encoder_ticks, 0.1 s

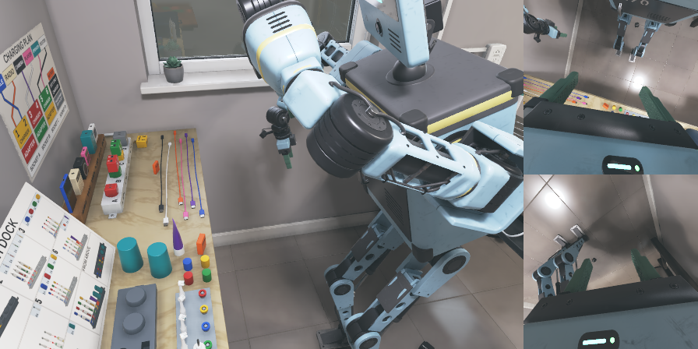R joints 62 97 -90 118 -100 59 42, 179 -495 780, -28 5 -96, -34 -94 5, 70. L joints 133 8 -73 80 -49 104 -91, 360 -39 1263, -33 -18 -93, -6 98 -16, 110. Torso joints 456. Base. Camera 582 683 1580, -19 -79 -58, -98 22 2
2757,3153,1020,3389,916,2719,2530,70,3558,2136,1223,2962,1496,3236,1014,110,456,0,0,2048

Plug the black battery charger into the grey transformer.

2759,3057,1038,3368,871,2729,2574,70,3558,2136,1223,2961,1496,3237,1014,110,456,0,0,2048
